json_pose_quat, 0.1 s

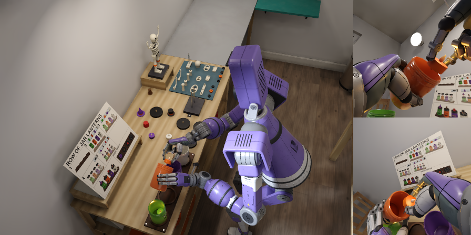R 434 207 247, 12 87 -48, 99 -12 2, 18, tips 15 24 124, 15 69 125, 7 45 63, -10 43 56. L 440 296 211, 95 28 -10, 5 -46 -88, 75, tips 16 -3 124, 21 -93 126, 4 -93 125, -13 -93 121. Base. Camera 54 939 1552, 26 -59 -77, -94 -34 -6
{"right": {"position": [0.434, 0.207, 0.247], "rotation": [0.332, -0.641, -0.573, -0.389], "gripper": 0.018, "thumb": [0.015, 0.024, 0.124], "index": [0.015, 0.069, 0.125], "middle": [0.007, 0.045, 0.063], "ring": [-0.010, 0.043, 0.056]}, "left": {"position": [0.440, 0.296, 0.211], "rotation": [0.429, -0.681, 0.290, -0.518], "gripper": 0.075, "thumb": [0.016, -0.003, 0.124], "index": [0.021, -0.093, 0.126], "middle": [0.004, -0.093, 0.125], "ring": [-0.013, -0.093, 0.121]}, "base": [0.000, 0.000, 0.000]}

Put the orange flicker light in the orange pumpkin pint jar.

{"right": {"position": [0.434, 0.219, 0.239], "rotation": [0.331, -0.643, -0.573, -0.385], "gripper": 0.002, "thumb": [0.018, 0.053, 0.114], "index": [0.019, 0.041, 0.115], "ring": [-0.010, 0.042, 0.056]}, "left": {"gripper": 0.060, "thumb": [0.016, -0.026, 0.123], "index": [0.020, -0.081, 0.126], "middle": [0.004, -0.088, 0.125], "ring": [-0.013, -0.091, 0.122]}}
